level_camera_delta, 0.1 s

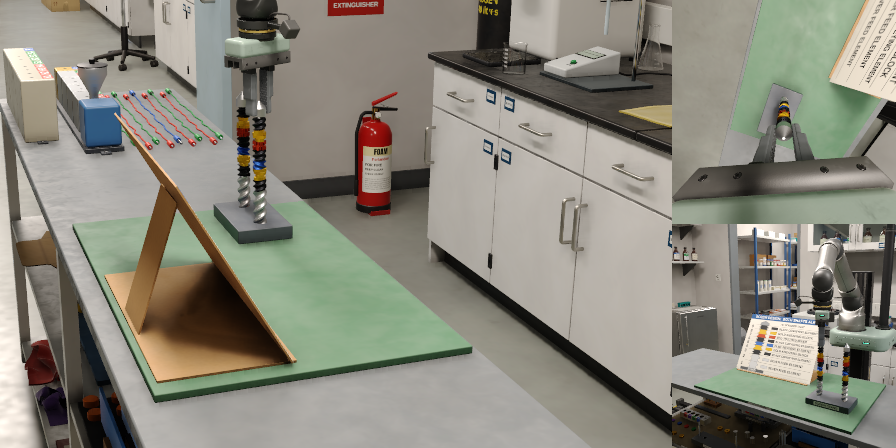R -128 414 1867, 0 100 0, -69 0 -73, 22. Base. Camera 661, 0 32 95, 100 -1 0

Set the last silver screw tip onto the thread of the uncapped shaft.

R500501499500558500478 B500500500
